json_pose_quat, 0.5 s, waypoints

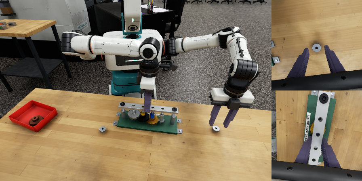R 447 21 104, 0 0 -100, 96 -29 0, 29. L 534 309 50, 0 0 -100, 28 96 0, 46. Base. Camera 923 -80 568, -79 8 -61, 12 99 -2
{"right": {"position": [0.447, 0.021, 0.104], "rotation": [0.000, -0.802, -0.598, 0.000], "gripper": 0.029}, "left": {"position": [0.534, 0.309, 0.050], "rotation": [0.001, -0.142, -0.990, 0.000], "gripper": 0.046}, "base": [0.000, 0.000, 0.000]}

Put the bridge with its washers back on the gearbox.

{"right": {"position": [0.447, 0.021, 0.090], "gripper": 0.000}, "left": {"position": [0.534, 0.308, 0.029]}}
